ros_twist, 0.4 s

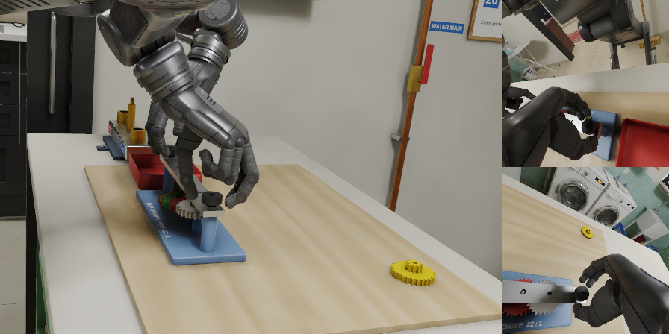R 441 -120 101, 0 1 -100, 90 -44 0, 35, tips 15 22 124, 23 72 125, 6 72 125, -10 40 66, -21 39 59. L 443 105 101, 0 -1 -100, 76 65 -1, 35, tips 15 -21 124, 23 -72 125, 6 -72 125, -10 -40 66, -21 -39 60. Base. Camera 194 -827 355, 37 89 -28, 93 -36 10

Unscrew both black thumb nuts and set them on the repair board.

right_twist: {linear: {x: 0.000, y: 0.000, z: -0.001}, angular: {x: -0.02, y: -0.01, z: -1.79}}
right_gripper: {position: 0.036}
right_thumb: {thumb_x: 0.000, thumb_y: 0.000, thumb_z: 0.000}
right_index: {index_x: 0.000, index_y: 0.000, index_z: 0.000}
right_middle: {middle_x: 0.000, middle_y: 0.000, middle_z: 0.000}
right_ring: {ring_x: 0.000, ring_y: 0.000, ring_z: 0.000}
right_little: {little_x: 0.000, little_y: 0.000, little_z: 0.000}
left_twist: {linear: {x: 0.001, y: -0.004, z: 0.002}, angular: {x: -0.01, y: 0.01, z: -1.78}}
left_gripper: {position: 0.036}
left_thumb: {thumb_x: 0.000, thumb_y: 0.000, thumb_z: 0.000}
left_index: {index_x: 0.000, index_y: 0.000, index_z: 0.000}
left_middle: {middle_x: 0.000, middle_y: 0.000, middle_z: 0.000}
left_ring: {ring_x: 0.000, ring_y: 0.000, ring_z: 0.000}
left_little: {little_x: 0.000, little_y: 0.000, little_z: 0.000}
cmd_vel: {linear: {x: 0.000, y: 0.000}, angular: {z: 0.000}}
